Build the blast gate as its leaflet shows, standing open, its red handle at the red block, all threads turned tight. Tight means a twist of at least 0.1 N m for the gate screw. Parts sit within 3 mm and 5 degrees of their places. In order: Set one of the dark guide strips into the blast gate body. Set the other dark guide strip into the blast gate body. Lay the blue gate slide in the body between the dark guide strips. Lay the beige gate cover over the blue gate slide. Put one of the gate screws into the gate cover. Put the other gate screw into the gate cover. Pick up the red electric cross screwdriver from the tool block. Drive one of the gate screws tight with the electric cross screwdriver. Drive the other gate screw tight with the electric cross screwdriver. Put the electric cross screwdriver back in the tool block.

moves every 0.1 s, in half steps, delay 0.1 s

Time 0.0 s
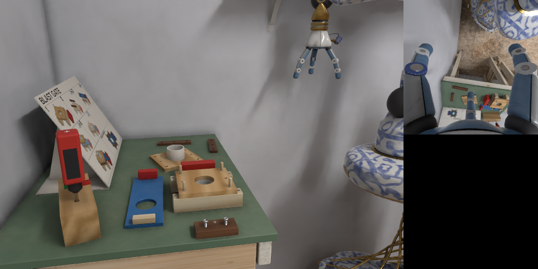C518 R602541533500600500484500401142t500418647i571541647m429541647e677477498

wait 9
R500502502
R507516509500506500500t500506500i495497500m505497500
R515532518500514500500t500512500i490494500m510494500
R522550529500522500500t500511500i490494500m510494500
R528566536500526500500t500509499i491495499m509495499
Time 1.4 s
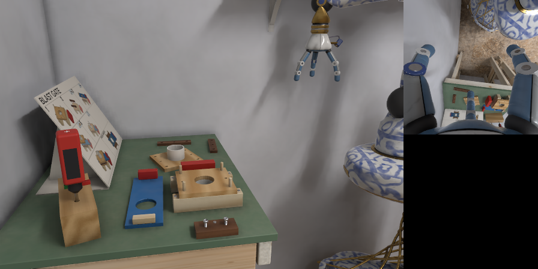C518 R604545536500600499478499403130t500427647i563537647m437537647e677477498

R530570538500528500500t500506500i491495500m509495500
R530566536502526500500t500505500i490495500m510495500
R522552525502520500500t500506500i496498500m504498500
R513538516502514500500t500507500i496498500m504498500
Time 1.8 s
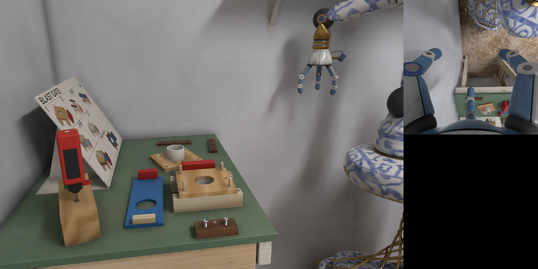C518 R610560544500600499459500409108t500435647i553531647m447531647e675477498

R505520507502508500500i500499500m500499500
Rt500503501i489493500m511493500
R500500500t500498500i499499500m501499500
Rt500502500i499500500m501500500
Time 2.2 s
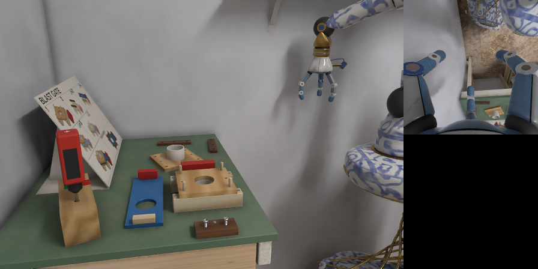C518 R611563545500600500455500411096t500441647i547527647m453527647e674477498

hold
B503502503
B508505507
R498500498 B514509513
